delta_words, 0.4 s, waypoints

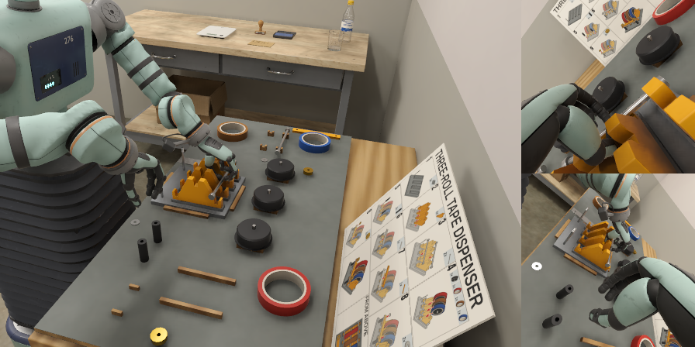R -194 451 607, 0 100 0, 54 1 84, 22, tips 12 22 105, 20 56 105, 5 56 105. L -63 559 831, 14 99 -6, -96 15 22, 0, tips 14 -30 90, 16 -46 92, 5 -37 53. Base. Camera 621, 3 54 84, 100 -5 0

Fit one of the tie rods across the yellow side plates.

R right 0 close 1t500499500i500500500m500500500 L right 4 down 14 near 1 tipaway 0t500496498i501504498m500500500 B500500500
